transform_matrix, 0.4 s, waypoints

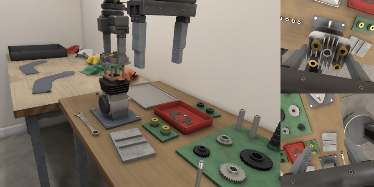R 444 -298 266, 0 0 -100, -100 -6 0, 76. L 476 -5 214, 0 0 -100, 6 -100 0, 86. Base. Camera 235 -590 339, 47 80 -37, 87 -49 3
right matrix: 0.059 -0.998 0.000 0.444 -0.998 -0.059 0.001 -0.298 -0.001 0.000 -1.000 0.266; gripper: 0.076
left matrix: 0.998 0.060 -0.001 0.476 0.060 -0.998 -0.005 -0.005 -0.001 0.005 -1.000 0.214; gripper: 0.086
base: 0.000 0.000 0.000

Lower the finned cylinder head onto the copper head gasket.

right matrix: 0.058 -0.998 0.001 0.444 -0.998 -0.058 0.000 -0.298 0.000 -0.001 -1.000 0.266
left matrix: 0.998 0.066 -0.003 0.475 0.066 -0.998 -0.004 -0.006 -0.003 0.003 -1.000 0.199; gripper: 0.076
